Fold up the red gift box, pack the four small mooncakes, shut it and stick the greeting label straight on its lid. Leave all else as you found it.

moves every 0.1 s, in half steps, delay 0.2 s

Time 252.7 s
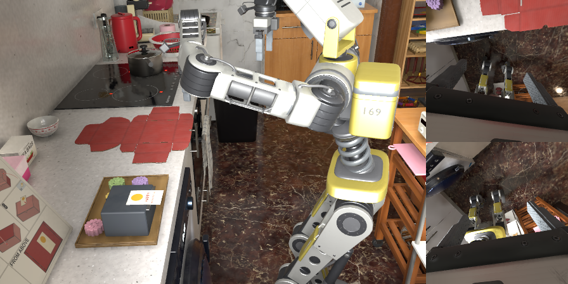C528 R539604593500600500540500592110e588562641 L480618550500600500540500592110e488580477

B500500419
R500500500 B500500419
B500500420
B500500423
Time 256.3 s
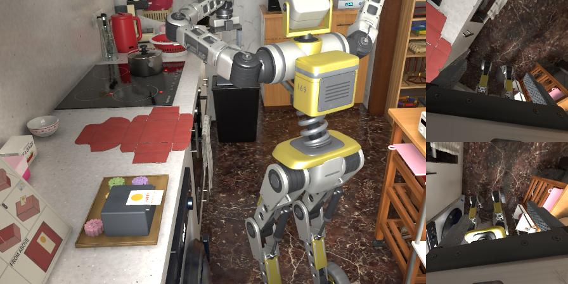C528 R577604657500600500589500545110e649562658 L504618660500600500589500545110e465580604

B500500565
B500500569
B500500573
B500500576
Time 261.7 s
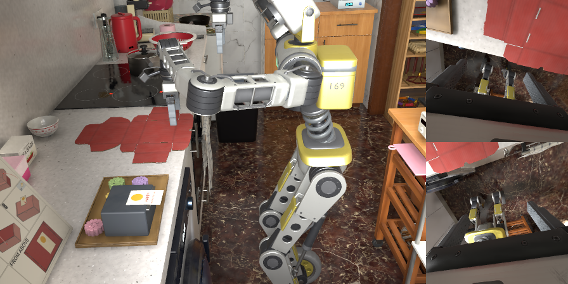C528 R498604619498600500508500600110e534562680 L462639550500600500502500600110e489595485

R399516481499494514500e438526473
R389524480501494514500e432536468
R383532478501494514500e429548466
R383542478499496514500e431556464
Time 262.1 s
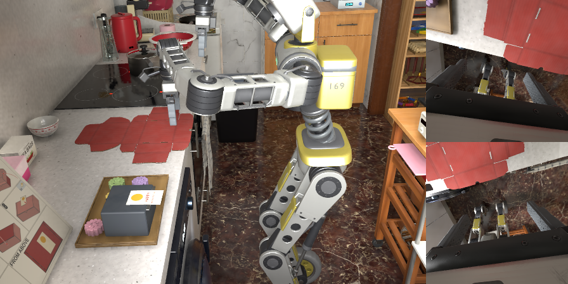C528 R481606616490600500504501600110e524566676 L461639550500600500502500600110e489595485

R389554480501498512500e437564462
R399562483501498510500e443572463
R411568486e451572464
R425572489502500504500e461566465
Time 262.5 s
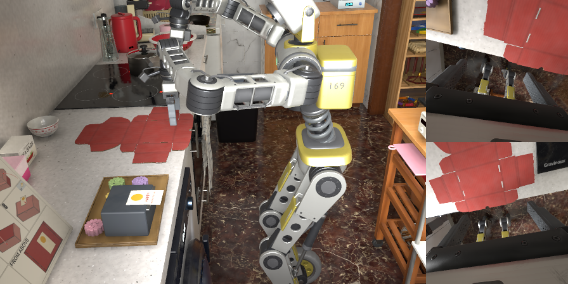C528 R456615612482598500501500600110e509578667 L462639550500600500502500600110e489595485

R438570493504502504500e469562467
R454562496e478556476
R468550499502502500500e486544481
R480534500e493528487
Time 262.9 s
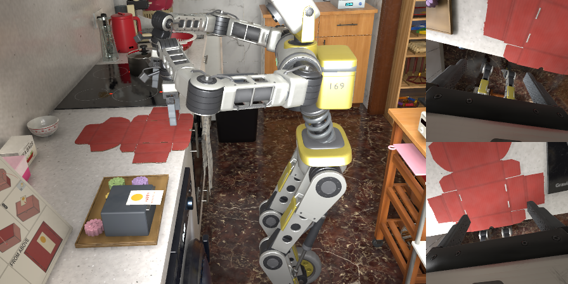C528 R439631609479598501501499600110e499593659 L461639550500600500502500600110e489595485

R492516499
R498504500
hold
hold
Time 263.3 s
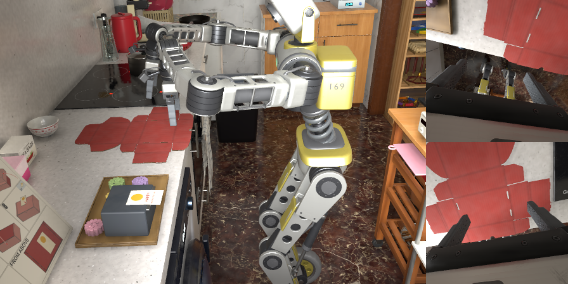C528 R434639609480598502502498600110e497599656 L461639550500600500502500600110e489595485

R500502500
R500510500e500510500 L500510500e500508500
R500526500e500526500 L500526500e500524500
R500540500e500540500 L498540500e500538500
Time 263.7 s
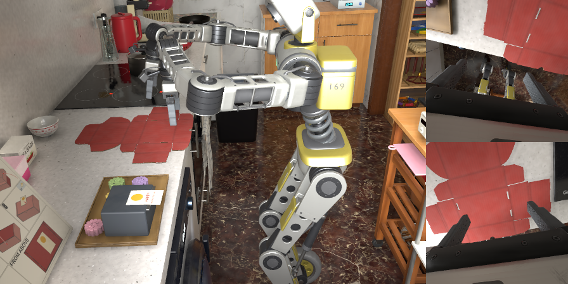C528 R434639609479598502502498600110e497599656 L461639550500600500502500600110e489595485

R500546500e500546500 L498546500e500546500
R500544500e500546500 L500544500e500546500
R500536500e500538498 L500536500e500538500
R500522500e500524498 L500520500e500522498
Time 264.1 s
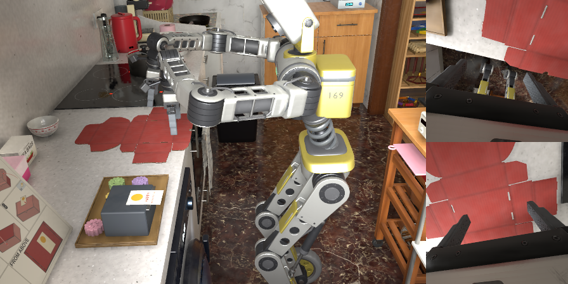C528 R434649609479598502502498600110e497610656 L461649550500600500502500600110e489605485

R500506500
hold
hold
hold
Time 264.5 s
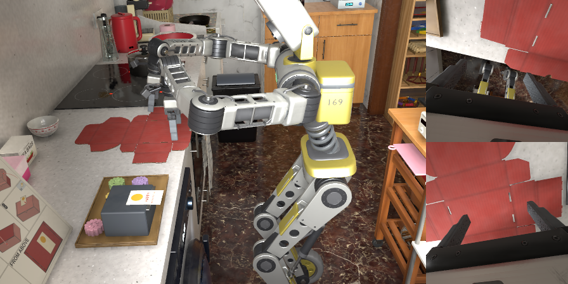C528 R434652609479598502502498600110e497613656 L461651550500600500502500600110e489608485

L500502500
R498522504500500500497 L498518504500500500460
R493560507 L493550511500500500460
R491578509502498500496 L491566511500500500460
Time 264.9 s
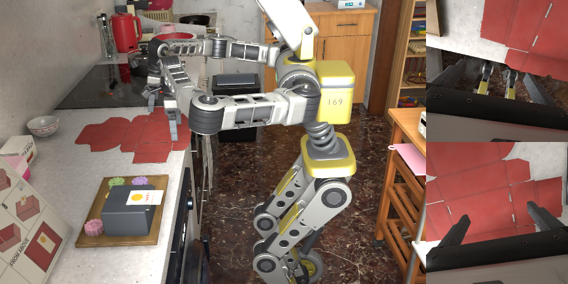C528 R434654609479598502502498600107e497614656 L461653551500600500502500600104e489609485

R491574507 L494556505500500500460
R496558504500500500497 L500546502500500500460
R500544502 L502542504500500500465
R500534502 L500538504
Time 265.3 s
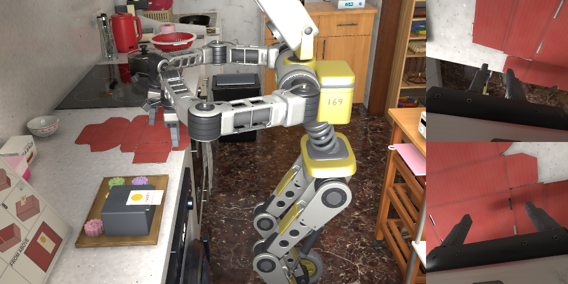C528 R432669611479598503501497600100e497621657 L460666552500600500502500600024e488615486

R500530500 L500532504
R500534500 L498526504
R500538502 L497520508
R500540502 L497512510
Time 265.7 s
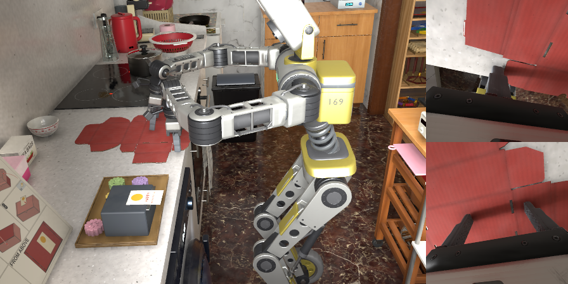C528 R432672611478598501501499600099e498623658 L460672553500600500502500600000e487618486

L497508512
L497502512
R500540500 L497494510
L495484508
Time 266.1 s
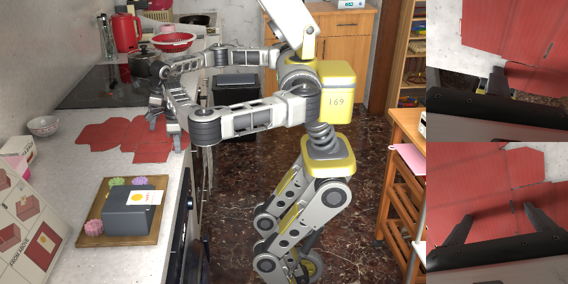C528 R432672611478597500501500600099e498623658 L460673554500600499502501600000e487618488

L497474510
L497472514
L497474516
L496478518
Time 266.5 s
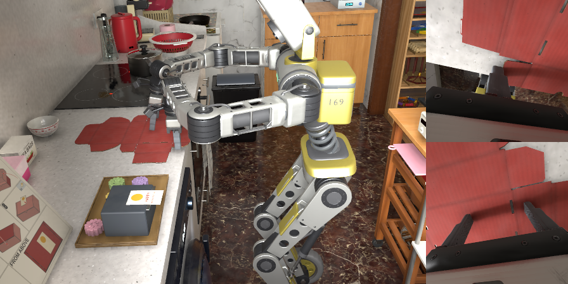C528 R432672611478598500501500600099e498623658 L461669555500600499502501600000e487617488

L496482520
L496488520
L496492520
L496496524
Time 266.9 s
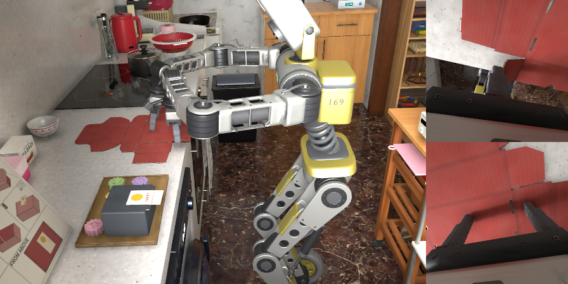C528 R432672611478598500501500600099e498623658 L461664557500600499502501600000e486615491

L495500530
L497506538
L496508544
L496504548504500500500
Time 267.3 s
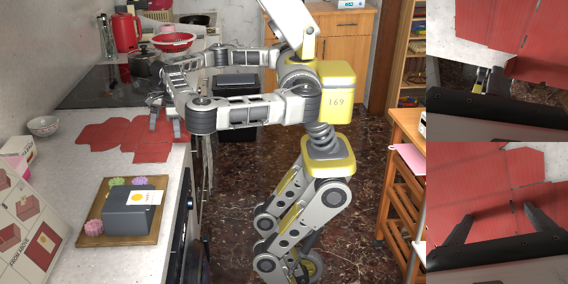C528 R432672611478598500501500600099e498623658 L461663563500600499502501600000e484614496

L497502554510500501500
L497510554514500499500
L496522552518500500500
L496534542518500500500
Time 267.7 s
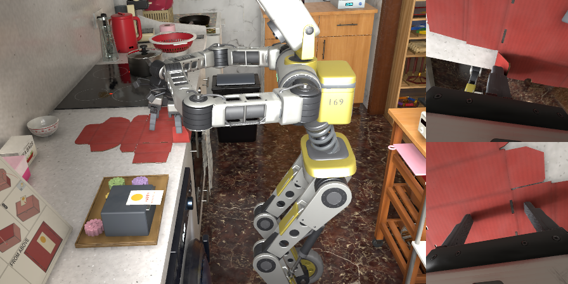C528 R432672611478598500501500600099e498623658 L461663573500600504502496600000e483614502

L497540530516500499500
L496536518512500499500
L495526508508500499500
L491490489
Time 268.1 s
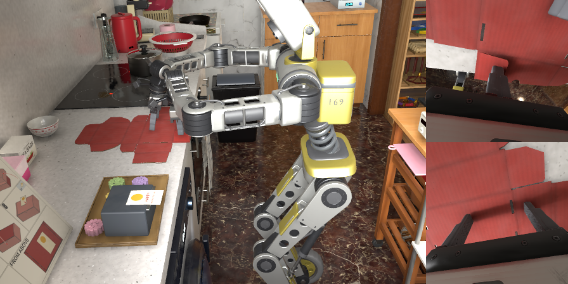C528 R432672611478598500501500600099e498623658 L461671581500599517502483599000e482621503

L481446464
L461422440492500499500
L438432426484500501500
L441458441486500501500
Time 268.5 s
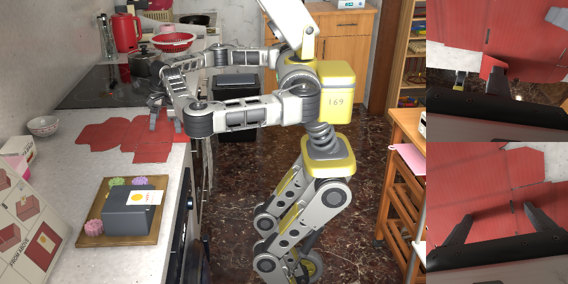C528 R432672611478598500501500600099e498623658 L457661574500599516502484599000e483616499

L468484471
hold
hold
hold
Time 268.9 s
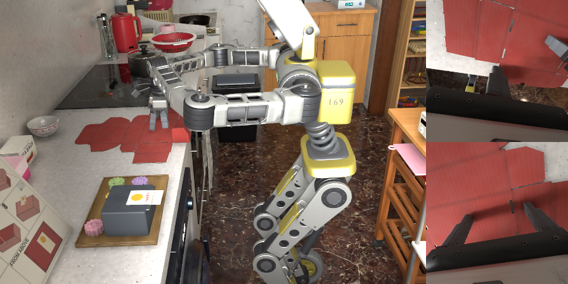C528 R432672611478598500501500600099e498623658 L450655566499599511502489599000e484612498

hold
hold
L492506501
L490508501
hold
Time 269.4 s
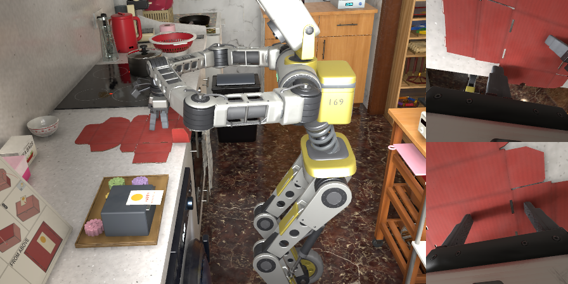C528 R432672611478598500501500600099e498623658 L450655566499599510502490599000e484612498

hold
hold
L448510475494500503500
L402516449489500507500
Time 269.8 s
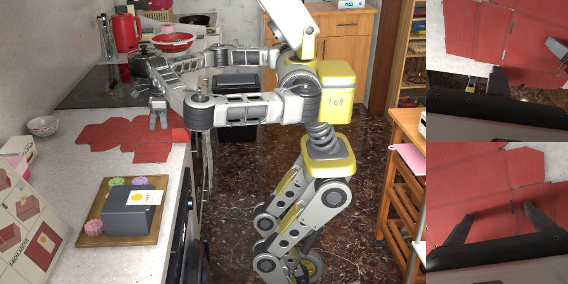C528 R432672611478598500501500600099e498623658 L449656566499599510502490599000e483613498

L387522440487500509500
L388528446489500509500
L400548467493500507500
L421566487495500508500
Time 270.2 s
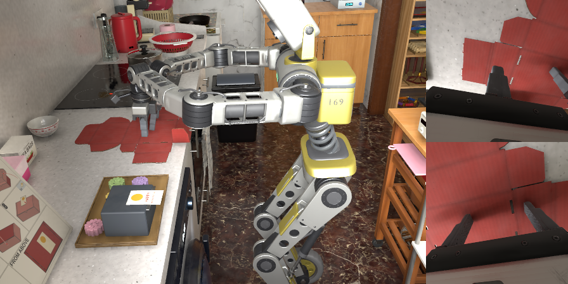C528 R432672611478598500501500600099e498623658 L430659556494600503502497600000e483612502

L452568500
L477556506
L489536507
L493520509
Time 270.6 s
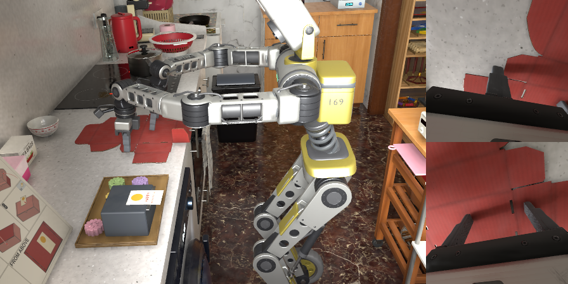C528 R432672611478598500501500600099e498623658 L417672554490599500502500600000e481618513

L495512512
L495510514
L495504514
L497494512
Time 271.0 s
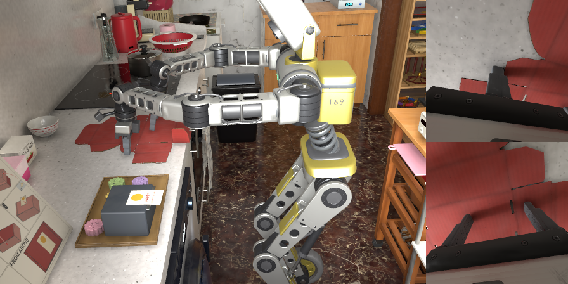C528 R432672611478597500501500600099e498623658 L417673554489599499502501600000e481619514

L495482508
L497476512
L497476514
L496478518
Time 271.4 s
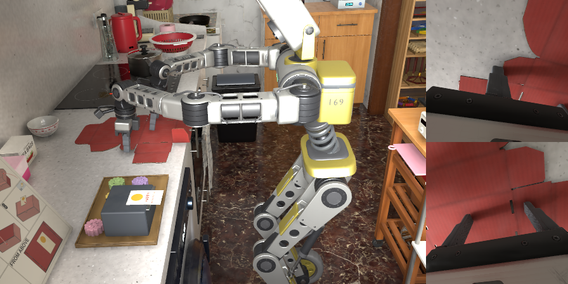C528 R432672611478598500501500600099e498623658 L417670556489599499502501600000e481618515

L496482520
L496486520
L496492520
L496496522
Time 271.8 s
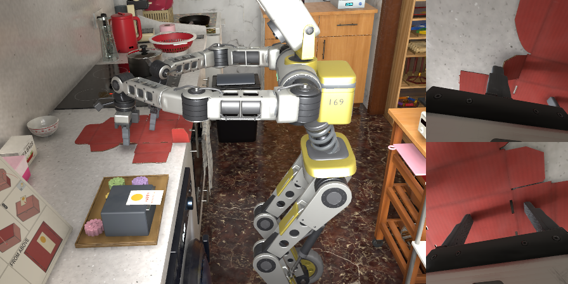C528 R432672611478598500501500600099e498623658 L417664558489599499502501600000e481615518

L496500528
L497504534
L496510544
L496512550
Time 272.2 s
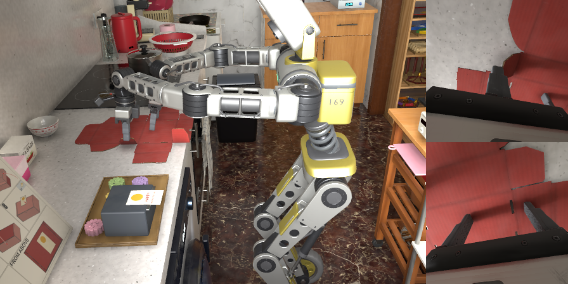C528 R432672611478597500501500600099e498623658 L417662561489599499502501600000e481613521

L496506552506500501500
L497506554512500499500
L498518552516500499500
L496530550518500500500
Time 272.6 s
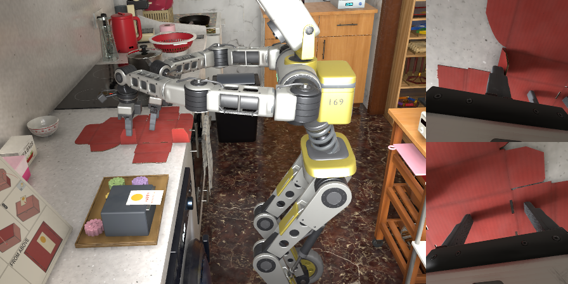C528 R432672611478598500501500600099e498623658 L417663572489599503502498600000e482614530

L495540538516500499500
L496540524514500499500
L497532512510500499500
L494514501506500501500
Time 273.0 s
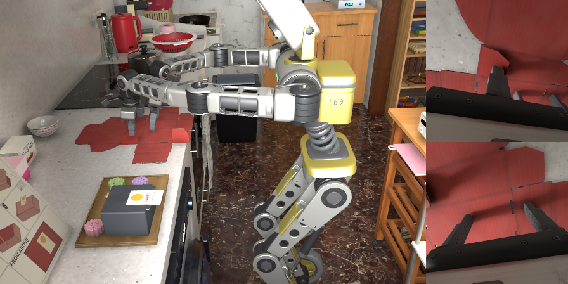C528 R432672611478598500501500600099e498623658 L417669582490598515502486599000e483617535

L489474487502498504500
L481434468495498508530
L472428451479498512500
L470452449467500513500
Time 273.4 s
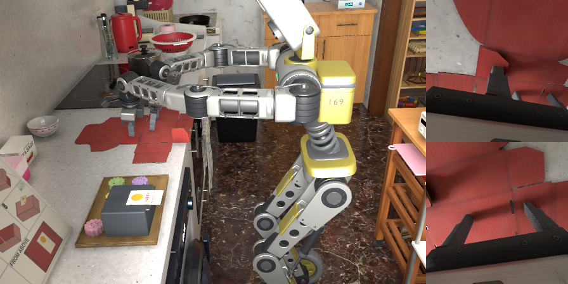C528 R432672611478598500501500600099e498623658 L416666580487598518502482598000e482618530

L479478468475500510500
L489496489490500503500
hold
hold
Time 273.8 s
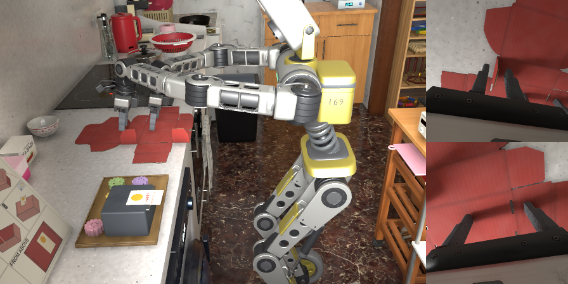C528 R432672611478598500501500600099e498623658 L412656572479598501502500600030e483610531

hold
hold
L496534500500500496500
L498560500501500494497
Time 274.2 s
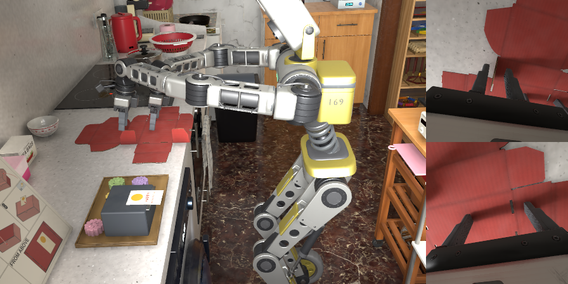C528 R432672611478598500501500600099e498623658 L412656572479598500503500600030e483610532

L500560502
L498544500498500496497
L496526500
L496510502500500498497
